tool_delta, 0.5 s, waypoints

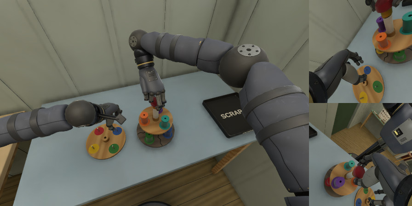R 7 398 367, 0 100 0, 40 0 -92, 40, tips 14 17 124, 24 73 126, 6 73 126, -10 43 56, -22 42 51. L -165 489 326, 0 100 0, -17 0 -98, 38, tips 15 -20 124, 24 -73 125, 6 -73 125, -10 -40 66, -22 -39 60. Base. Head 0 48. Camera 630, 0 74 67, 100 0 0

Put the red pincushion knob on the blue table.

R501500500501501596511t501496500i500508500m500506500r500497505l500499503 L500500500500500500499t500500500i500500500m500500500r500500500l501500500 B500500500
